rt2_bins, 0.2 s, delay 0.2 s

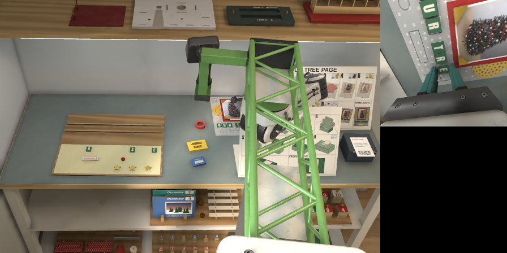R 833 -22 817, -1 0 -100, 99 16 -1, 31. Base. Camera -689 161 2225, 72 5 -69, 10 -99 3

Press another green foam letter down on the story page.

0 128 128 131 128 128 128 222 128 128 128
